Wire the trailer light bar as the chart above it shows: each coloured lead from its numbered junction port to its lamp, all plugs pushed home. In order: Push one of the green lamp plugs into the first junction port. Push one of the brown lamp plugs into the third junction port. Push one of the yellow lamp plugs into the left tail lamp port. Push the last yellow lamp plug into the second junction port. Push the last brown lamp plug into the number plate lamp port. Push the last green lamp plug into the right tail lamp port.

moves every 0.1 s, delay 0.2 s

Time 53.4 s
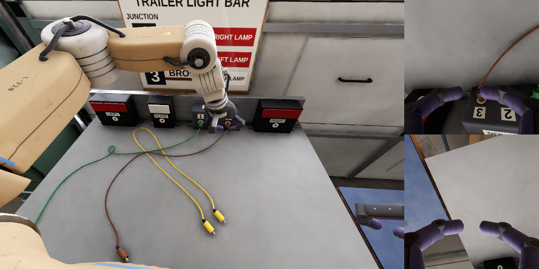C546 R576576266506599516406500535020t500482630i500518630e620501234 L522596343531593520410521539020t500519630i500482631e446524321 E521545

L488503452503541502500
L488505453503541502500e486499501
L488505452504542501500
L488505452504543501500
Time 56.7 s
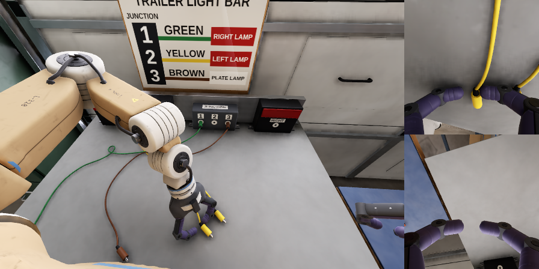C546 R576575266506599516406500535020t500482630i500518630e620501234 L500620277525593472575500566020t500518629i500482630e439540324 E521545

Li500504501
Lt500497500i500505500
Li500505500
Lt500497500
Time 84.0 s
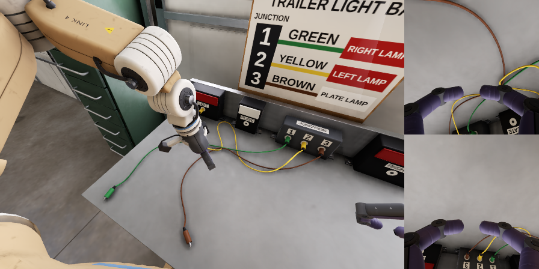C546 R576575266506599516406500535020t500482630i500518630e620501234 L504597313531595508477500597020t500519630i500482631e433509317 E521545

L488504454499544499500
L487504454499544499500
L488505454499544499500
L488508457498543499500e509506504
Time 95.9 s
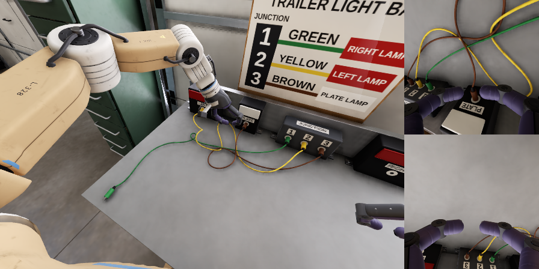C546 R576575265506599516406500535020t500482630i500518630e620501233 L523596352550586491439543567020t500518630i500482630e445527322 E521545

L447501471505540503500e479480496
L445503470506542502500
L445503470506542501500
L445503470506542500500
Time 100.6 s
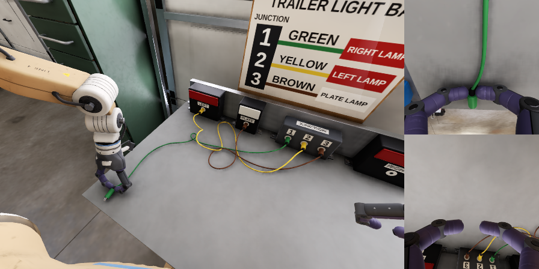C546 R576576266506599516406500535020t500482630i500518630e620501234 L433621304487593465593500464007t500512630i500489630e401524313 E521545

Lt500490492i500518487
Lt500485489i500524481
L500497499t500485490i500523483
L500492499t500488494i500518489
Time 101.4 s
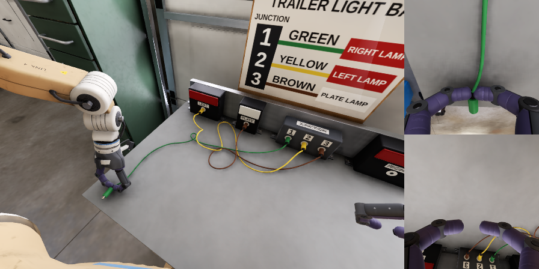C546 R576575266506599516406500535020t500482630i500518630e620501234 L433617303487593465593500464001t500510629i500493629e400522311 E521545

L500467499t500490494i500514491
L501472499t500489493i500517489
L501483499t500487492i500519487
Lt500486491i500521485
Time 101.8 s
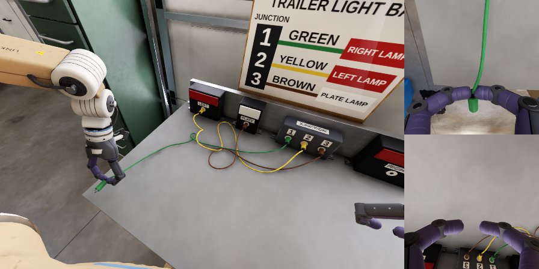C546 R576575266506599516406500535020t500482630i500518630e620501234 L433605304487593466593499464001t500510629i500492630e397516307 E521545

L500498499t500489493i500517489
Lt500493496i500512493
hold
hold
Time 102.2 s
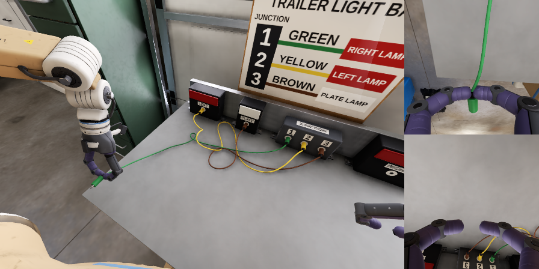C546 R576575266506599516406500535020t500482630i500518630e620501234 L433602303487593465593499464001t500510629i500492630e398515307 E521545

B500500498
B500499491
B500497480
B500495468
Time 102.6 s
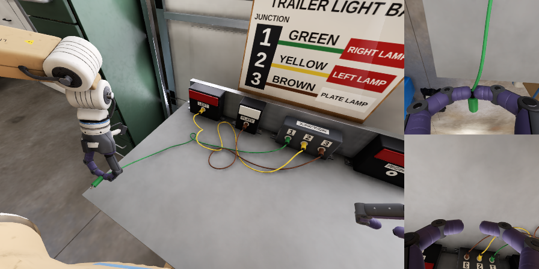C546 R576575266506599516406500535020t500482630i500518630e621501233 L433602303487593465593499464001t500510630i500492630e398515308 E521545

B501494458
B501493449
B501492440
B500491432
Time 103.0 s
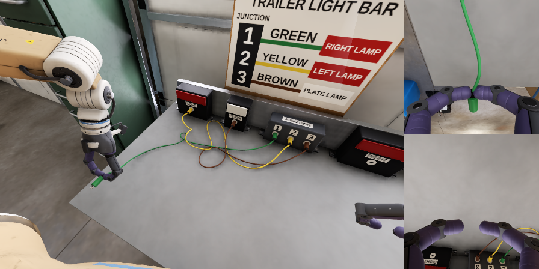C546 R576575266506599516406500535020t500482630i500518630e621501231 L433602303487593465593500464001t500510630i500492630e400515309 E521545

B500490424
B501489421
B501488419
B500488417
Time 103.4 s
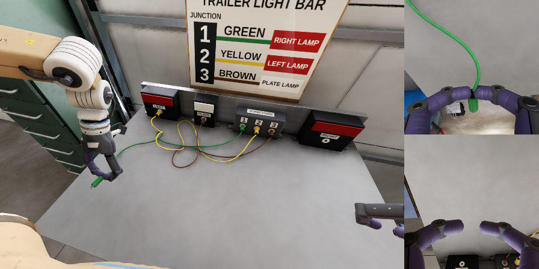C546 R576575266506599516406500535020t500482630i500518630e622501230 L433602303487593465593500464001t500510630i500492630e401515310 E521545

B500488416
B501489418
B501489421
B500490425
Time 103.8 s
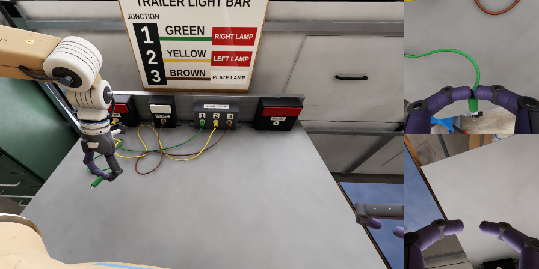C546 R576575266506599516406500535020t500482630i500518630e621501230 L433602303487593465593500464001t500510630i500492630e401515310 E521545

B500491433
B501491439
B501493450
B500494458
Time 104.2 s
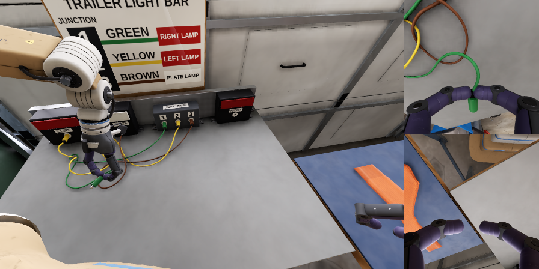C546 R576575266506599516406500535020t500482630i500518630e621501231 L433602303487593465593500464001t500510630i500492630e400515309 E521545

B500496470
B500497480
hold
hold
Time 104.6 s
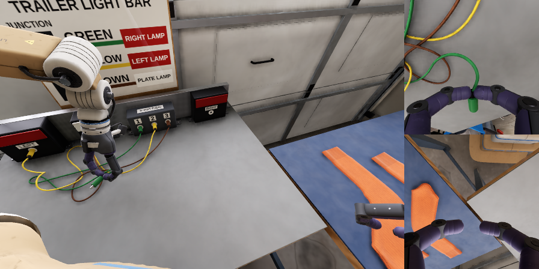C546 R576575266506599516406500535020t500482630i500518630e620501233 L433602303487593465593500464001t500510630i500492630e398515308 E521545

hold
L503499502500494500500 B500500500
L508498504501487501500
L514498509501477501500
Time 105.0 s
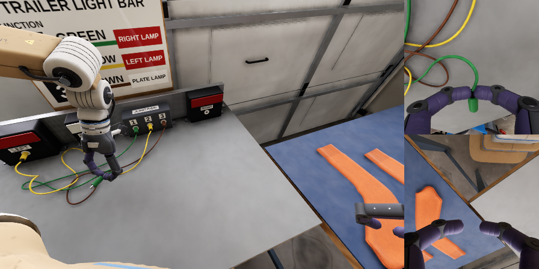C546 R576575266506599516406500535020t500482630i500518630e620501234 L433602304487593465594500465001t500510630i500492630e398515307 E521545

L519497513501469502500
L523498517501462502500t500491495i500514492
L526498519501459503500t500489493i500516490
L529499520501458503500t500488492i500518488
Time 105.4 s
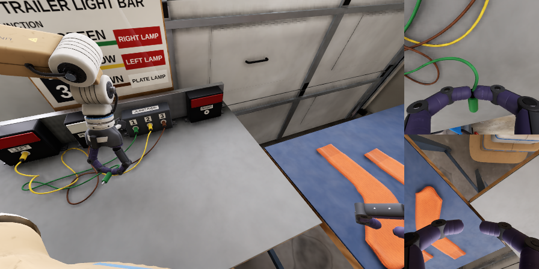C546 R576575266506599516406500535020t500482630i500518630e620501234 L439602308498593463600502500001t500510630i500492630e398517308 E521545

L531499521501459503500t500486491i500521486e505504505
L533499522500457502500t500485489i500523483e506504505
L533499523500458502500t500483488i500525481
L533499523499457502500
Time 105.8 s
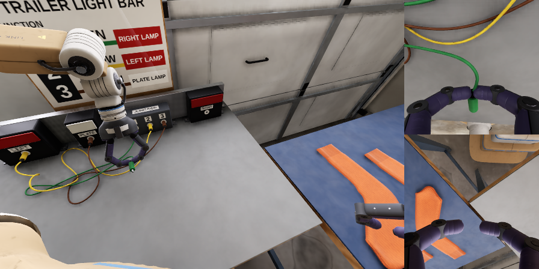C546 R576575266506599516406500535020t500482630i500518630e620501234 L452602317515593468583506556001t500510630i500493630e399519310 E521545

L534499523499457502500
L533500522499458502500
L533500522498458502500
L534499522498457501500
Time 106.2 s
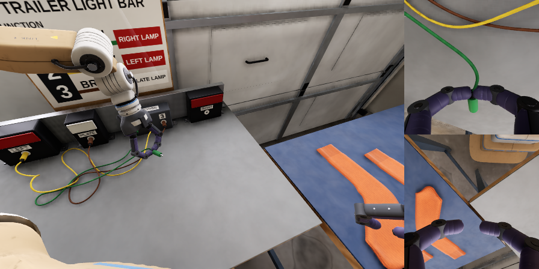C546 R576576266506599516406500535020t500482630i500518630e620501234 L466603328528594479536510593000t500509629i500493630e403522313 E521545

L534499522498458500500e519503509
L534499522498457500500e523500509
L534500522497457500500
L534500522497457499500
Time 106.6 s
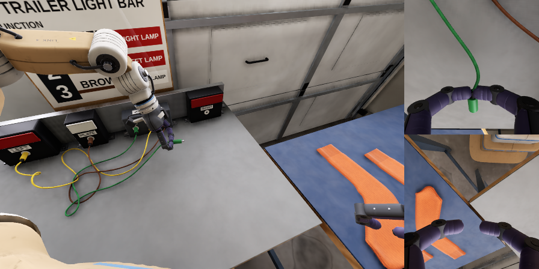C546 R576575266506599516406500535020t500482630i500518630e620501234 L480603338534594494477514596000t500509629i500493630e411523317 E521545

L534499522498458499500
L535499522498457499500
L534499522498458498500
L534500522499458498500
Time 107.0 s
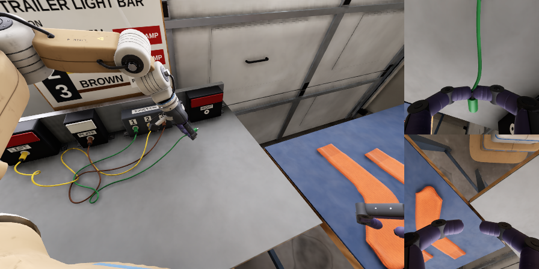C546 R576575266506599516406500535020t500482630i500518630e620501234 L494603348533594511427518565000t500509629i500493630e425525321 E521545

L533500522499458498500
L533501523499459497500
L528503524500462497500e555507494
L518508525500469498500e546507492
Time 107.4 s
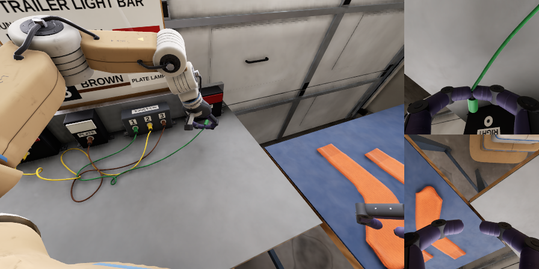C546 R576575266506599516406500535020t500482630i500518630e620501234 L508604358524594525403522512000t500509629i500493630e444527322 E521545

L507512525501476499500e537511492
L497514523501485499500
L493513521501490499500
L492507515t500485489i500523483
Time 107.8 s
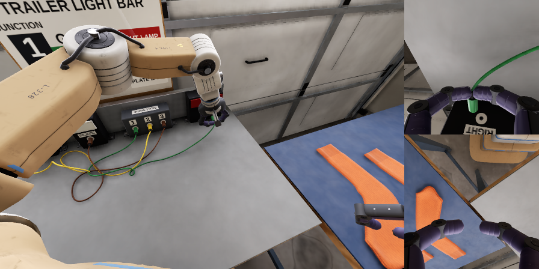C546 R576575265506599516406500535020t500482630i500518630e620501234 L514608369515594532407524473000t500509629i500493630e459531319 E521545

L494504508t500484489i500524483
L497500503t500485489i500523483
Lt500488492i500518488
Lt500492495i500513492
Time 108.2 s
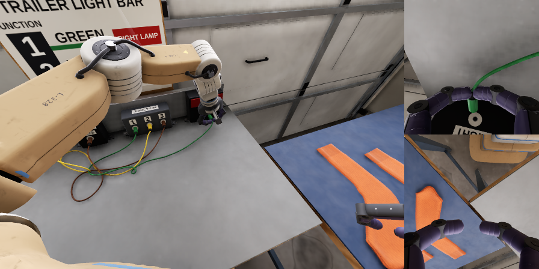C546 R576575265506599516406500535020t500482630i500518630e620501233 L512611374513593533409525468000t500509629i500493630e461533319 E521545

Li500512493
L499498499500499500500t500492495
Li500513493
hold
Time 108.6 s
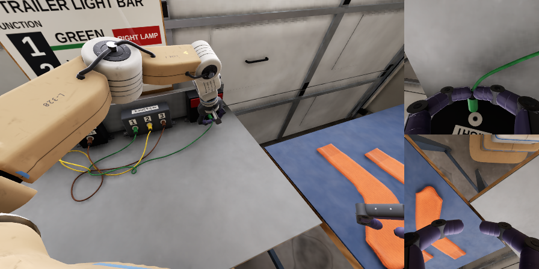C546 R576575265506599516406500535020t500482630i500518630e620501233 L512611375513593533409525468001t500510630i500492630e461533319 E521545

hold
hold
L496498501
L494498504501500500500
L493498506
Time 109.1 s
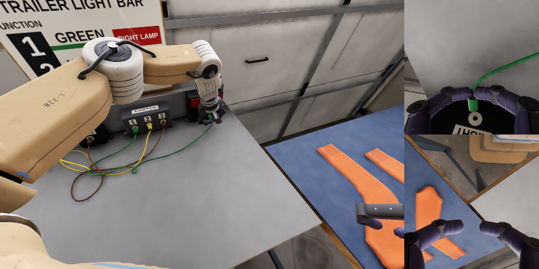C546 R576575265506599516406500535020t500482630i500518630e620501233 L512611375513593533409525467001t500510630i500492630e461533319 E521545

L495498506
L496498506
L497498505
L497498504
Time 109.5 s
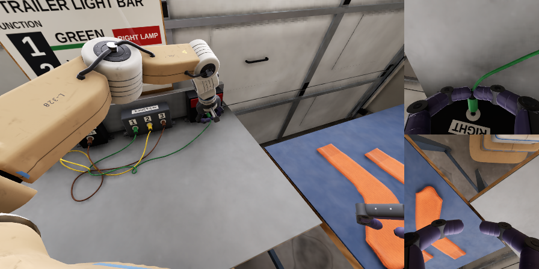C546 R576575265506599516406500535020t500482630i500518630e620501233 L510611378513593534409525467001t500510630i500492630e461534319 E521545

L496498504
L495498505t500490494i500515491
L495498505t500488492i500518488
Lt500487491i500520486
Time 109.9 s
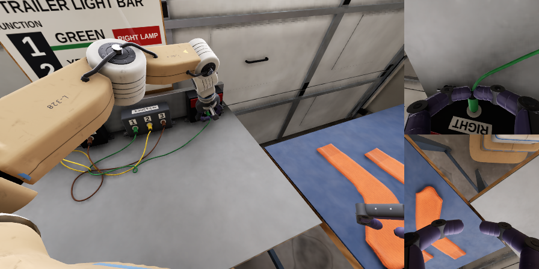C546 R576575266506599516406500535020t500482630i500518630e620501234 L510611380513593534409525467001t500510630i500492630e463534318 E521545

L495498504t500485490i500522484
Lt500484488i500524482
Lt500483488i500525481
hold
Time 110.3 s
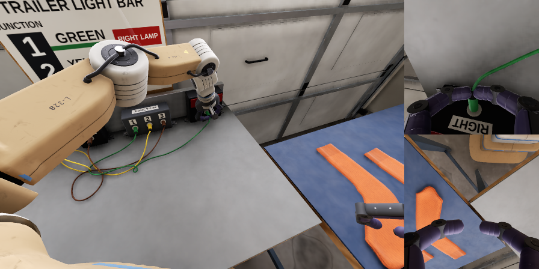C546 R576575266506599516406500535020t500482630i500518630e620501234 L509611380513593533409525467001t500510630i500493630e463535318 E521545

hold
L495498504
L494498506
L493498508
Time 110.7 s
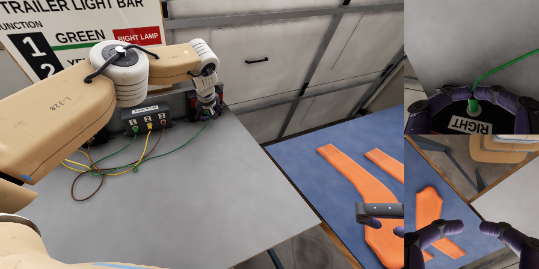C546 R576575266506599516406500535020t500482630i500518630e620501234 L509611380513593533409525467000t500510630i500493630e463535319 E521545

hold
hold
hold
hold
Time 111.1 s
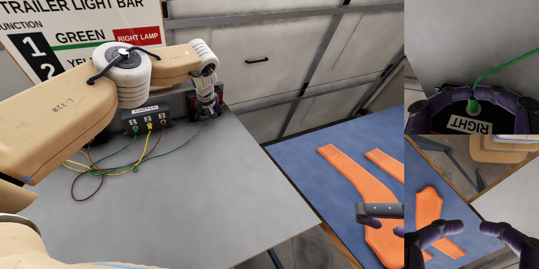C546 R576575266506599516406500535020t500482630i500518630e620501234 L509611382513593533409525467000t500510630i500493630e464535318 E521545

L496497502
L497498499
L498498498
L499498497
hold
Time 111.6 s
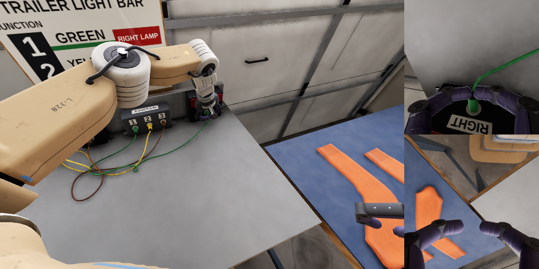C546 R576575266506599516406500535020t500482630i500518630e620501234 L509611381513593534409525467000t500510630i500493630e463535318 E521545

hold
Lt500486491i500521486
Lt500489493i500516490
L498498496t500492495i500512493
hold
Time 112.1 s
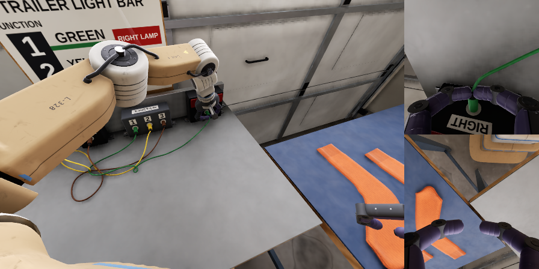C546 R576575265506599516406500535020t500482630i500518630e620501233 L509611381513593534409525467001t500510630i500493630e463535318 E521545

L498499496t500490494i500514491
Lt500489492i500517489
Lt500487491i500519487
Lt500485490i500521485
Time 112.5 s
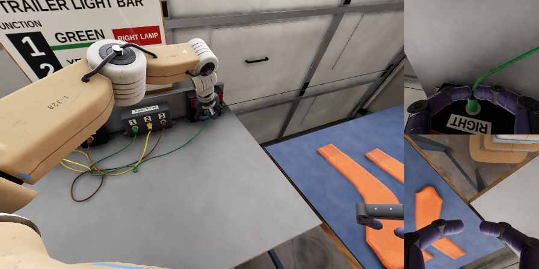C546 R576575265506599516406500535020t500482630i500518630e620501233 L509611380513593534409525467001t500510630i500493630e462534318 E521545

Lt500487491i500519487
Lt500496496i500508494
L499499497t500505499i500495499
Lt500509500i500490500
Lt500509500i500488501
Li500491501
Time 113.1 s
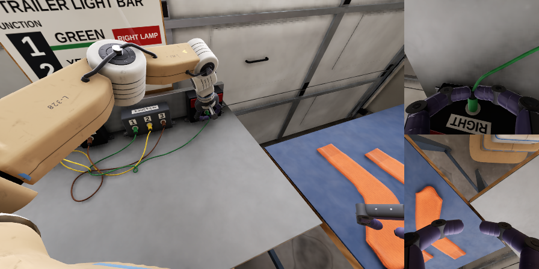C546 R576575265506599516406500535020t500482630i500518630e620501233 L509611380513593534409525467008t500514629i500489629e462534318 E521545

Lt500501500i500497500
hold
L498497498i500501500
L498495497
L497490494
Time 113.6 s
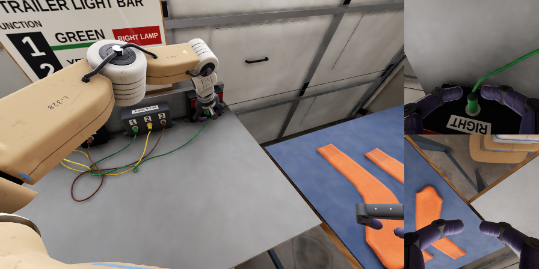C546 R576575265506599516406500535020t500482630i500518630e620501233 L509611380513593534409525467021t500519630i500481630e462534318 E521545

L497484490
L498479483500500501500
L499476475
L500475466499500502500e492478499
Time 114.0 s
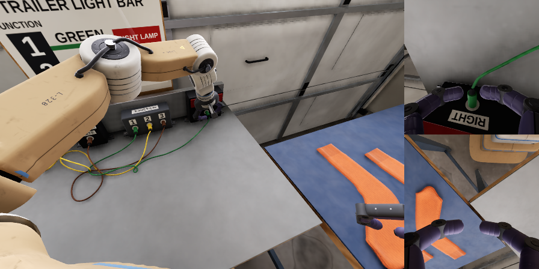C546 R576575265506599516406500535020t500482630i500518630e620501233 L509607378513593534409525467020t500519630i500482630e458530319 E521545

L501475459498500504500e497471494
L501477455498500505500e503467490
L502478453498500505500e506466487
L501478453497500505500e508465484
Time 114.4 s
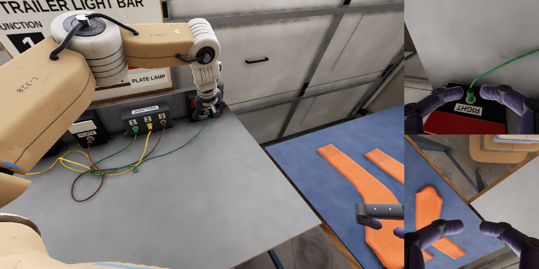C546 R576575265506599516406500535020t500482630i500518630e620501234 L509597364510594534408521467020t500519630i500482630e455519318 E521545

L501480457497500505500e511468482
L500484465e510474483
L500488475498500503500e508481486
L499493485
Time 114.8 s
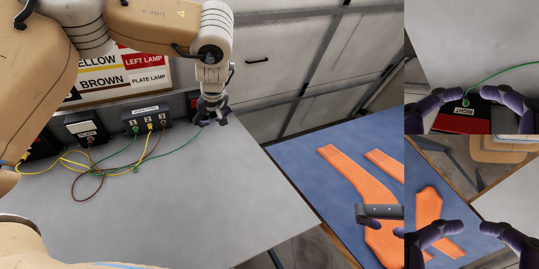C546 R576576266506599516406500535020t500482630i500518630e620501234 L510589346504595532407515467020t500519630i500482630e458506311 E521545

hold
hold
L499499499
hold
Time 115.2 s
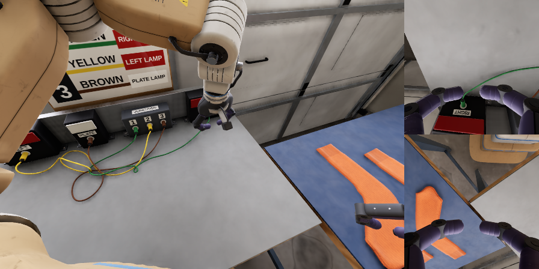C546 R576576266506599516406500535020t500482630i500518630e620501234 L510587341502595530407513467020t500519630i500482630e459503309 E521545

hold
hold
L499499501
hold
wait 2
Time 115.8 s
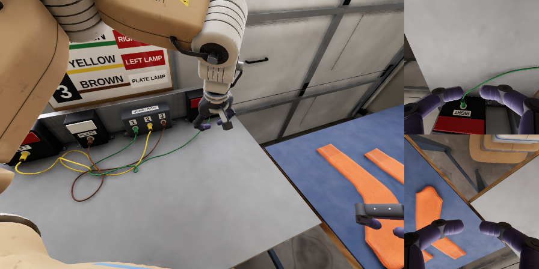C546 R576576266506599516406500535020t500482630i500518630e620501234 L510587342502595530407512467020t500519630i500482630e459503309 E521545

E508500
E531500
E561500
E582500
E582500
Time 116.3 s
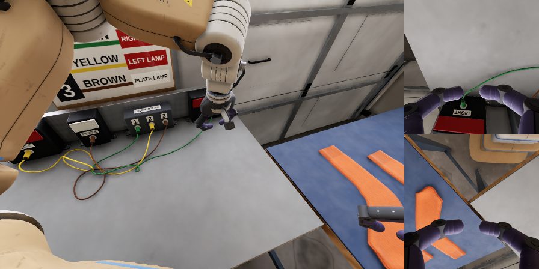C546 R578576261507599516409500540020t500482630i500518630e620501227 L517587341504595530405512472020t500519630i500482630e464503312 E524545

E560500
hold
hold
hold
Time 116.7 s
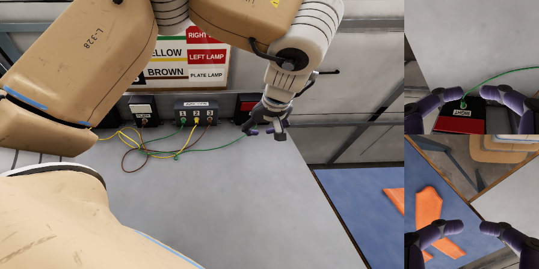C546 R585576236511599513425500566020t500482630i500518630e615501191 L551587331513595528401512503020t500519630i500482630e492503319 E542545

hold
hold
hold
hold
